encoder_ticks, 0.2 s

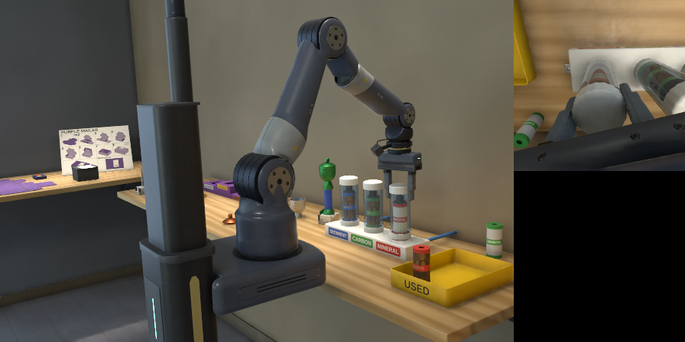R joints -3 36 85 0 58 166, 522 28 166, 0 0 -100, -29 96 0, 56. Torso joints 527. Base. Camera -588 -1045 503, 51 84 -16, 85 -52 -5
2011,2462,3020,2050,2709,3941,56,527,0,0,2048

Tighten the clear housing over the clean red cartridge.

2011,2460,3022,2050,2706,3856,67,527,0,0,2048
